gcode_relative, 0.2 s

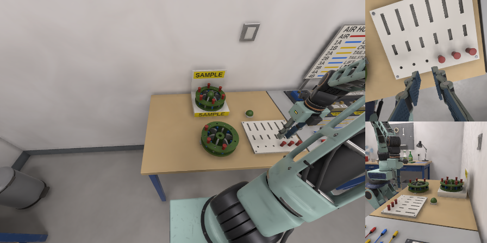R 343 -370 924, 0 1 -100, -1 -100 -1, 28. Base. Camera -3 130 1462, 65 -4 -76, -6 -100 0

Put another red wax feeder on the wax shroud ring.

G91 G1 X2.1 Y-29.3 Z-19.6 A-0.3 B-0.1 C0.0 S27.8
